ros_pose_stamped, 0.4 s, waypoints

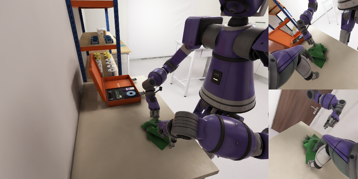R 318 -111 21, 6 23 -97, 24 94 24, 20, tips 15 24 124, 15 74 125, 6 43 75, -10 40 66. L 393 114 109, 0 0 -100, 17 98 0, 24, tips 15 -20 124, 15 -74 125, 6 -43 75, -10 -41 66. Base. Camera 675 431 599, -32 -80 -50, -93 38 -1
right_pose: {position: {x: 0.3184, y: -0.1109, z: 0.0207}, orientation: {x: 0.126, y: 0.985, z: 0.120, w: 0.014}}
right_gripper: {position: 0.0198}
right_thumb: {thumb_x: 0.0150, thumb_y: 0.0241, thumb_z: 0.1239}
right_index: {index_x: 0.0150, index_y: 0.0745, index_z: 0.1252}
right_middle: {middle_x: 0.0064, middle_y: 0.0433, middle_z: 0.0746}
right_ring: {ring_x: -0.0097, ring_y: 0.0402, ring_z: 0.0659}
left_pose: {position: {x: 0.3927, y: 0.1143, z: 0.1086}, orientation: {x: -0.087, y: -0.996, z: 0.000, w: 0.001}}
left_gripper: {position: 0.0241}
left_thumb: {thumb_x: 0.0152, thumb_y: -0.0197, thumb_z: 0.1241}
left_index: {index_x: 0.0148, index_y: -0.0741, index_z: 0.1251}
left_middle: {middle_x: 0.0061, middle_y: -0.0434, middle_z: 0.0746}
left_ring: {ring_x: -0.0100, ring_y: -0.0405, ring_z: 0.0661}
base: {forward: 0.0000, left: 0.0000, turn_left: 0.000}

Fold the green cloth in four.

right_pose: {position: {x: 0.3124, y: -0.1416, z: 0.0140}, orientation: {x: 0.111, y: 0.992, z: 0.060, w: 0.007}}
right_gripper: {position: 0.0271}
right_thumb: {thumb_x: 0.0150, thumb_y: 0.0161, thumb_z: 0.1244}
right_index: {index_x: 0.0149, index_y: 0.0744, index_z: 0.1251}
right_middle: {middle_x: 0.0056, middle_y: 0.0433, middle_z: 0.0739}
right_ring: {ring_x: -0.0095, ring_y: 0.0402, ring_z: 0.0657}
left_pose: {position: {x: 0.3930, y: 0.1140, z: 0.1081}, orientation: {x: -0.087, y: -0.996, z: 0.000, w: 0.001}}
left_gripper: {position: 0.0240}
left_thumb: {thumb_x: 0.0153, thumb_y: -0.0197, thumb_z: 0.1245}
left_index: {index_x: 0.0146, index_y: -0.0739, index_z: 0.1251}
left_middle: {middle_x: 0.0061, middle_y: -0.0434, middle_z: 0.0747}
left_ring: {ring_x: -0.0100, ring_y: -0.0405, ring_z: 0.0662}
base: {forward: 0.0001, left: 0.0001, turn_left: 0.000}
